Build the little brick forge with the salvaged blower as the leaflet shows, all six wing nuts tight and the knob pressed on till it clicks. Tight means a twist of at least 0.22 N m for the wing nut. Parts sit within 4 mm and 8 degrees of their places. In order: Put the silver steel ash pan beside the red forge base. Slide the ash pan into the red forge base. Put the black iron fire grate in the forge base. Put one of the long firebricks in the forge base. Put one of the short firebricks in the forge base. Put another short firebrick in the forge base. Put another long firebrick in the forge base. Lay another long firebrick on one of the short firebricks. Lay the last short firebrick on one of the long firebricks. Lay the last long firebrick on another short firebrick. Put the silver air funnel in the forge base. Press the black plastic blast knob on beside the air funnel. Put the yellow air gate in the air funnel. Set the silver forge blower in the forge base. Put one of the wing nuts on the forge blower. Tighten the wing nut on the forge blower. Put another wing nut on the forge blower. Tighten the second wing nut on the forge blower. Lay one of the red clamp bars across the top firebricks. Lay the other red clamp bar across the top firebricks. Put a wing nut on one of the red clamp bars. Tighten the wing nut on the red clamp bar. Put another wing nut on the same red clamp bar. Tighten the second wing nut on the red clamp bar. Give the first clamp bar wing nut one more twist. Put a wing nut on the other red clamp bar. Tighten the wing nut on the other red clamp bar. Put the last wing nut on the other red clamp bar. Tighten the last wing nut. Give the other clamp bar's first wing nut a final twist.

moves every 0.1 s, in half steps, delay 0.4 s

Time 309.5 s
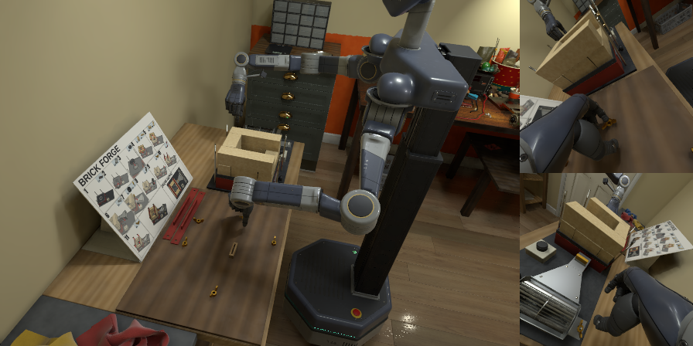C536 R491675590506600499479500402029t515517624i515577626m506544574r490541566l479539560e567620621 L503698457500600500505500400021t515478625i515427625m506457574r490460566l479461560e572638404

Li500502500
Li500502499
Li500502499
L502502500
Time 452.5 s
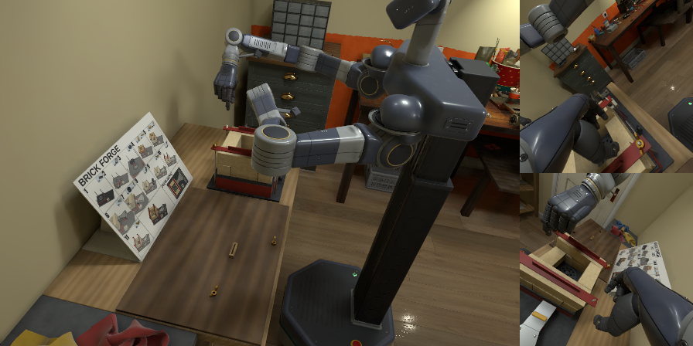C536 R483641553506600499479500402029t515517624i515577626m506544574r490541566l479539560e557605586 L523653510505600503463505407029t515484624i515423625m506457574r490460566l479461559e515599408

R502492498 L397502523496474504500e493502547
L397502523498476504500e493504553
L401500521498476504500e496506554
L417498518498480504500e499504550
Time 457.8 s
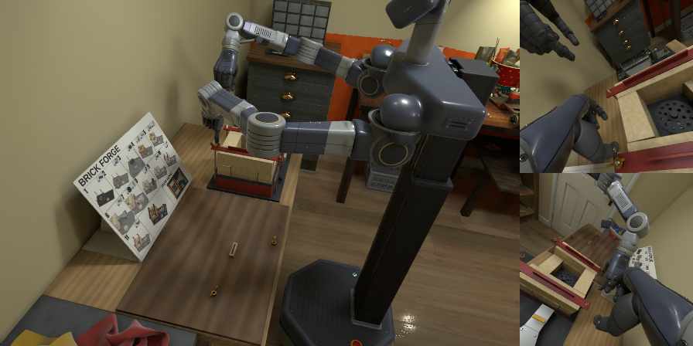C536 R483630553506600499479500402029t515517624i515577626m506544574r490541566l479539560e556597585 L474661523500600500505500400028t515483624i515423625m506457574r490460566l479461559e512603430

L513500489
L511500485
L507498482
L505498480
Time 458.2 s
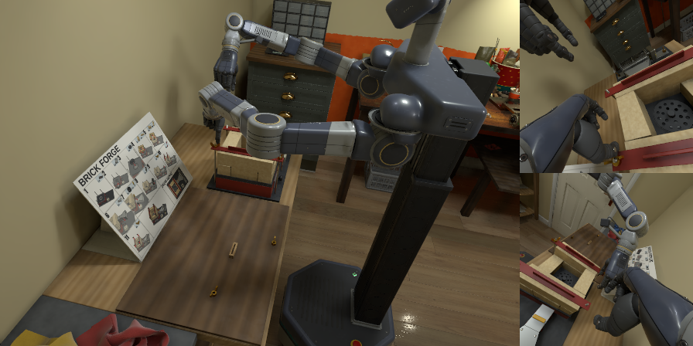C536 R483630553506600499479500402029t515517624i515577626m506544574r490541566l479539560e556597585 L475661522500600500505500400028t515483624i515423625m506457574r490460566l479461559e512603428

L503500478t500504501e499498486
L498500476t500508501e499498490
L497500480t500511501
Lt500513501
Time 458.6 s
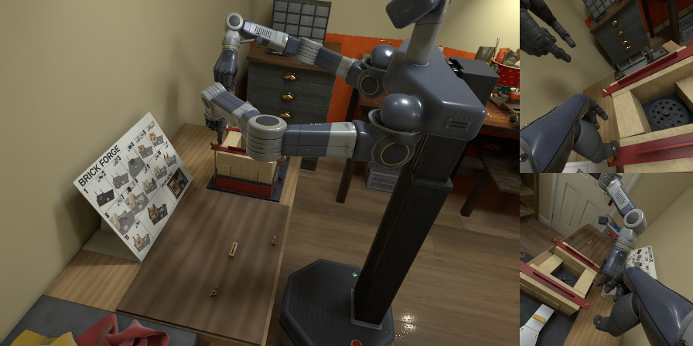C536 R483630553506600499479500402029t515517624i515577626m506544574r490541566l479539560e556597585 L477661519500600500505500400025t515480624i515423625m506457574r490460566l479461559e512603425

Lt499515501
Lt499517501
Lt499518501
Lt499519501
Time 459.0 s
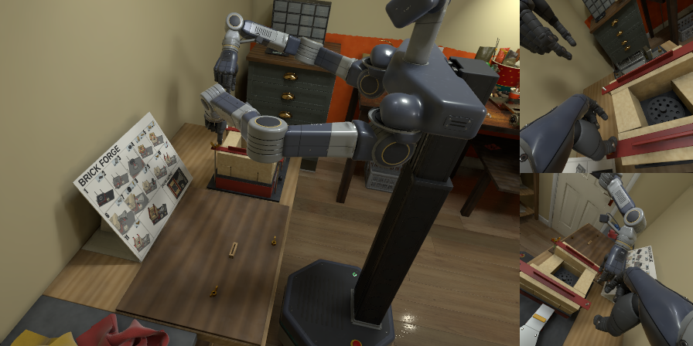C536 R483630554506600498479500402029t515517624i515577626m506544574r490541566l479539560e556597585 L477660517500600500505500400020t516474623i515423625m506457574r490460566l479461559e512602423

Lt499520501
Lt499521501
Lt499521500
Lt498521500
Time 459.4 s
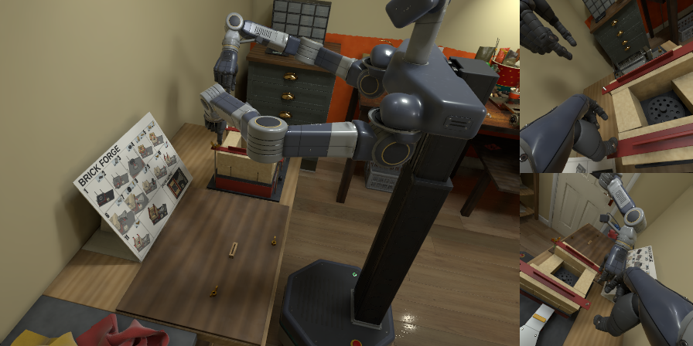C536 R483630554506600498479500402029t515517624i515577626m506544574r490541566l479539560e556597585 L477660517500600500505500400021t516476623i515423625m506457574r490460566l479461559e512602423

Lt498521499
L497502484
L493502480t498522499
L489504479
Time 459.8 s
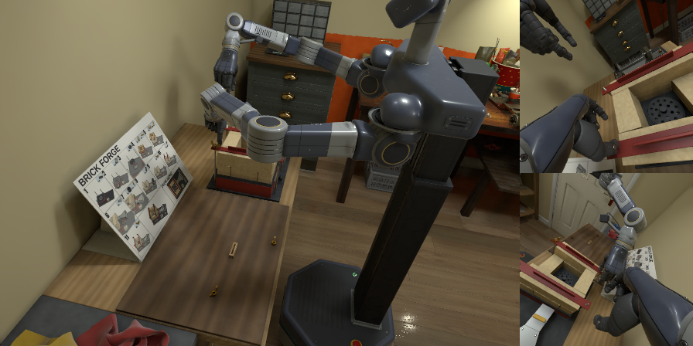C536 R483630554506600498479500402029t515517624i515577626m506544574r490541566l479539560e556597585 L477660517500600500505500400025t516480624i515423625m506457574r490460566l479461559e512602423

L486504477
L486504477t495521499
Lt493522499
Lt491521499
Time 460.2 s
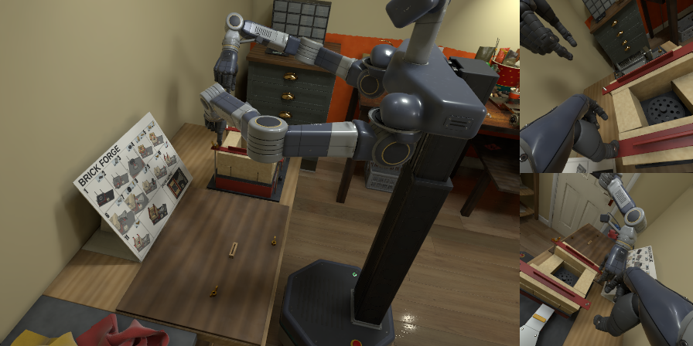C536 R483630554506600498479500402029t515517624i515577626m506544574r490541566l479539560e556597585 L476660517500600500505500400026t517481624i515423625m506457574r490460566l479461559e512602422

hold
Lt490519499
Lt489518498
Lt488518498
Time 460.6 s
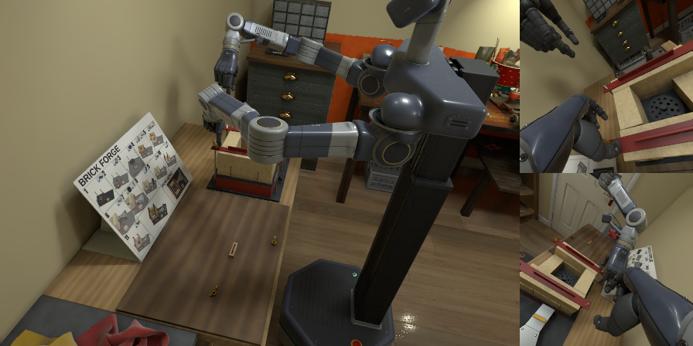C536 R483630554505600498479500402029t515517624i515577626m506544574r490541566l479539560e556597585 L475660516500600500505500400028t520483624i515423625m506457574r490460566l479461559e512602422

Lt488517498
Lt488517498
Lt487516498
Lt487514498
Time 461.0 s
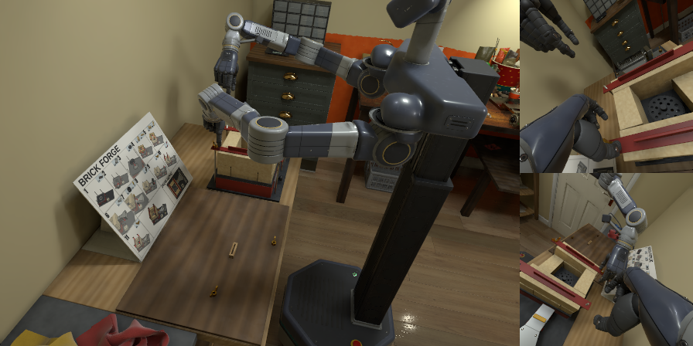C536 R483630554506600498479500402029t515517624i515577626m506544574r490541566l479539560e556597585 L475660516500600500505500400028t519483624i515423625m506457574r490460566l479461559e512602422

Lt487514498
Lt487513498
Lt486512498
Lt486511498
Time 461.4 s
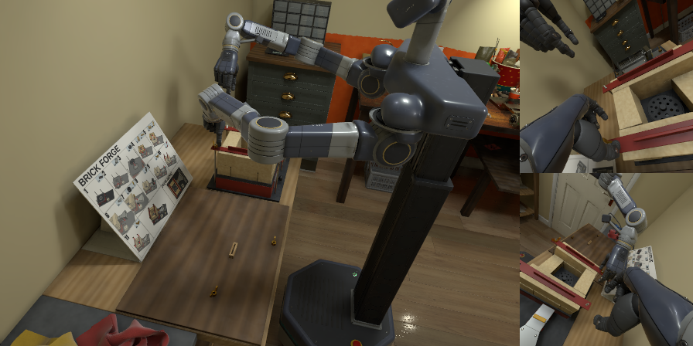C536 R483629553505600498479500402029t515517624i515577626m506544574r490541566l479539560e556597585 L476660516500600500505500400027t518482623i515423625m506457574r490460566l479461559e513602422

hold
Lt486511499
Lt485511499
hold
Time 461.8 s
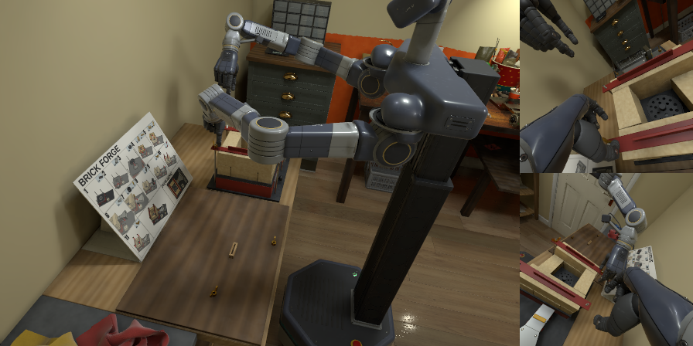C536 R483629553505600498479500402029t515517624i515577626m506544574r490541566l479539560e556597585 L476660515501600500505500400027t518482622i515423625m506457574r490460566l479461559e513602422

hold
Lt485511499
hold
hold
Lt484511498
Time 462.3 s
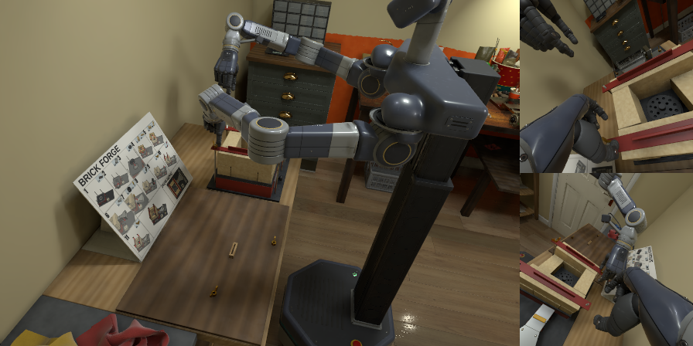C536 R483629553505600498479500402029t515517624i515577626m506544574r490541566l479539560e556597585 L476660515501600500505500400026t517481622i515423625m506457574r490460566l479461559e513603422

hold
hold
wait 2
Lt484510499
hold
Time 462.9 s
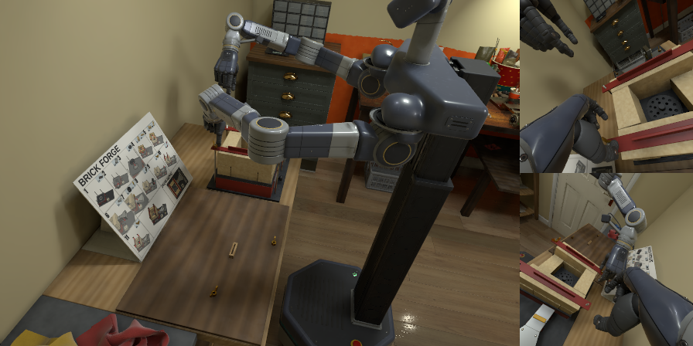C536 R483629553505600498479500402029t515517624i515577626m506544574r490541566l479539560e556597585 L476660515501600500505500400026t516481621i515423625m506457574r490460566l479461559e513603422

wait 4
Lt485509498
hold
Lt485509499
hold
Lt485509499
hold
Lt485508498
Lt485508499
hold
Lt485508499
Lt485507499
L489502491
L498500496t485506499
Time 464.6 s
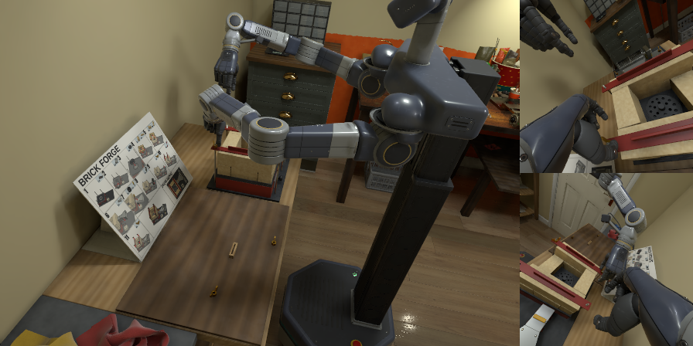C536 R483629553505600498479500402029t515517624i515577626m506544574r490541566l479539560e556597585 L476660515501600500505500400026t516481622i515423625m506457574r490460566l479461559e513603422

L504496500
L504484500t488505499
L504470500
L502458498t493503500e500478504
L504462498t504500502e500476506
L504478500t511498503e500488506
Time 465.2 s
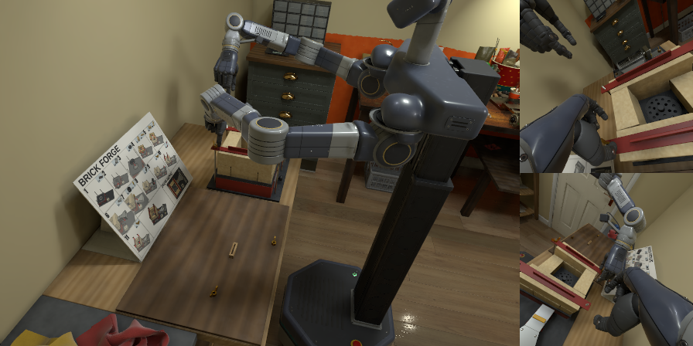C536 R483630553506600499479500402029t515517624i515577626m506544574r490541566l479539560e556597585 L477660516500600500505500400028t511483622i515423625m506457574r490460566l479461559e513602422

Lt511497502e500500504
Lt507498501
L502500498t503499500
hold
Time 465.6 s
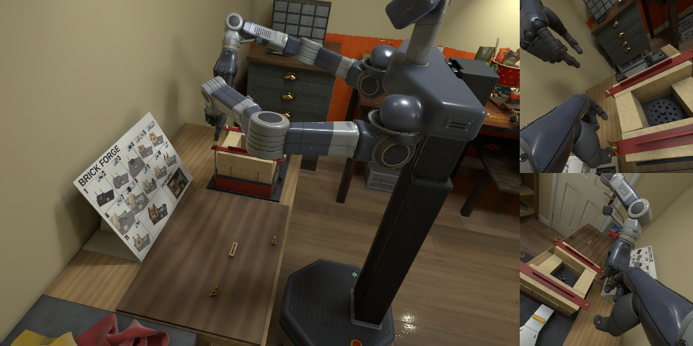C536 R483630553506600499479500402029t515517624i515577626m506544574r490541566l479539560e556598585 L477653516500600500505500400031t503486622i515423625m506457574r490460566l479461559e513597422

hold
L502500498
Re496496496 Le498502504
R502500498
Re498492498 Le498496504
Re498488500 Le500490504
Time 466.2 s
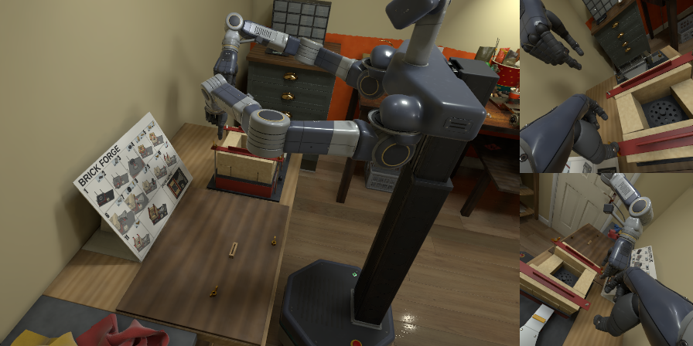C536 R483629553506600499479500402029t515517624i515577626m506544574r490541566l479539560e556598585 L477653516500600500505500400028t514483624i515423625m506457574r490460566l479461559e513597422

Re500486500 Le498488506
Re500488500 L504502498e498490504
Re500484500 Le498488504
Re500484498 Le500488506
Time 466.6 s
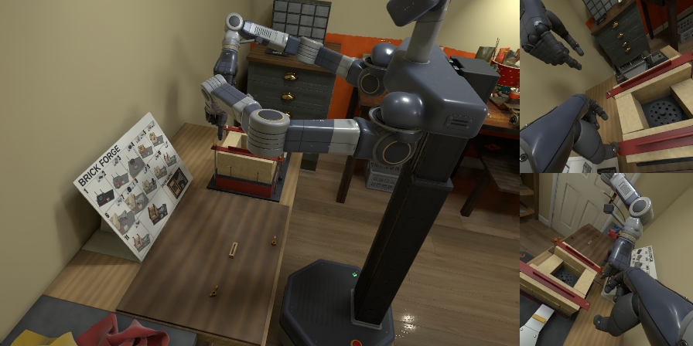C536 R483630553506600499479500402029t515517624i515577626m506544574r490541566l479539560e556597585 L477653516500600499505499400028t514483624i515423625m506457574r490460566l479461559e513597422

Re500484498 Le500486506
Re500480498 Le501482508
Re500480498 Le501484508
R504500498e498482496 Le501488508
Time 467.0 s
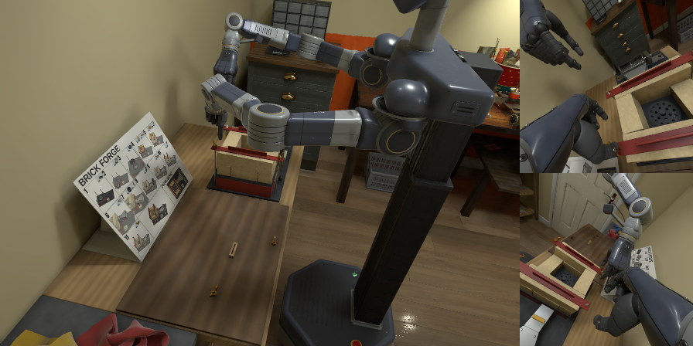C536 R483630553506600499479500402029t515517624i515577626m506544574r490541566l479539560e557593586 L477653516500600500505500400028t514483624i515423625m506457574r490460566l479461559e513593422

Re498482496 Le503488508
Re498478494 Le503484510
Re498478494 Le503484510
Re498480494 Le503486510
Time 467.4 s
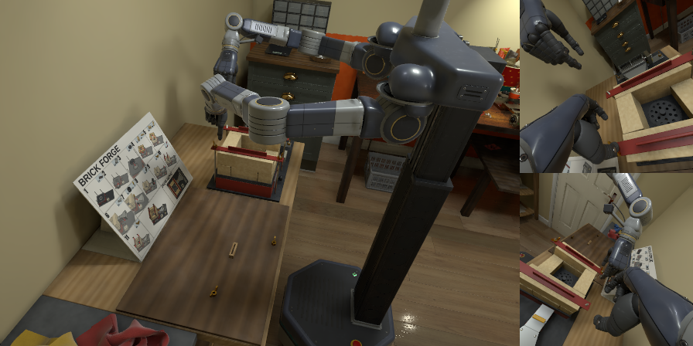C536 R483630553506600499479500402029t515517624i515577626m506544574r490541566l479539560e558589587 L477653516500600499505499400028t514483624i515423625m506457574r490460566l479461559e513589423

Re496484494 L502498498e503490508
Re496486494 Le503492508
R502496498e495488492 L502496498e503492508
Re495490492 Le502494504
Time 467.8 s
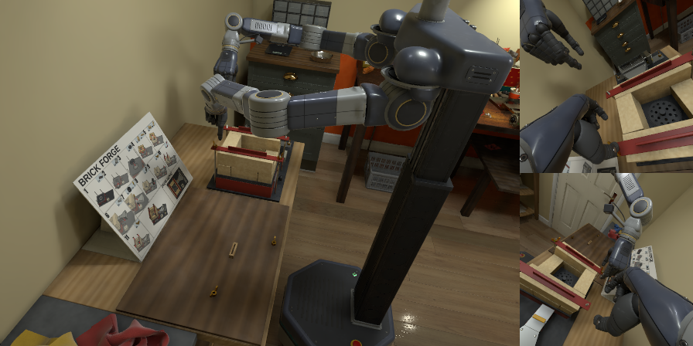C536 R483630553506600499479500402029t515517624i515577626m506544574r490541566l479539560e558584587 L477653516500600500505500400028t514483624i515423625m506457574r490460566l479461559e513585424

hold
hold
hold
hold
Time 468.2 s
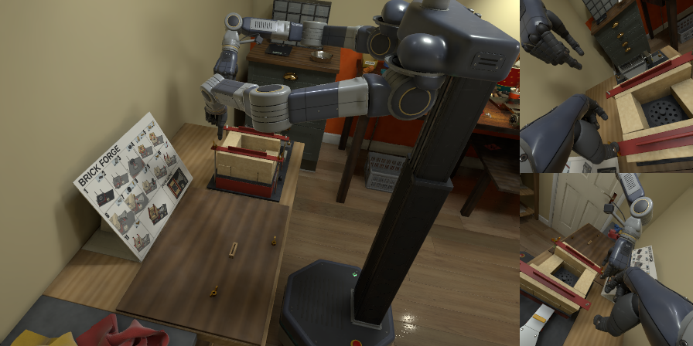C536 R483630553506600499479500402029t515517624i515577626m506544574r490541566l479539560e559581586 L477653516500600500505500400028t514483624i515423625m506457574r490460566l479461559e514582425

hold
Rt500509500i500490500 L510492465500492500500
R506500494500502500500t500513500i500487500 L517488431500482500500e505476427
R516510467502512500500t500509500i500490500 L522488408502478500500e514470407
R526524436502524500500t501512497i502487496m500500499r500500499l500500499 L525488400502476500500e522468404
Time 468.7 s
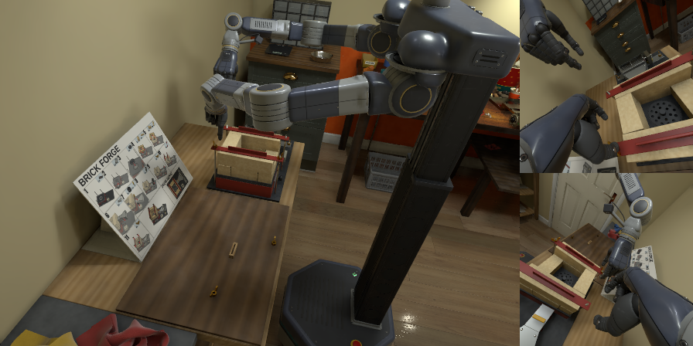C536 R483630553506600499479500402029t515517624i515577626m506544574r490541566l479539560e559581586 L477653516500600500505500400028t514483624i515423625m506457574r490460566l479461559e514582425

R535532418502532502500t500502500i500497500m499500500r500499500l500499500 L527486398500474500500e528464408
R538536411502534502500t501509498i502489497m500500499r500500499l500500499 L527486398498476500500e532456416
R538538409500536502500t502521492i503478491m500500497r500500497l500500498 L525488400498476498500e537456421
R538538409500536502500t500503499i500497499m500500501r500501500l501500500 L523488400500476498500e547460423
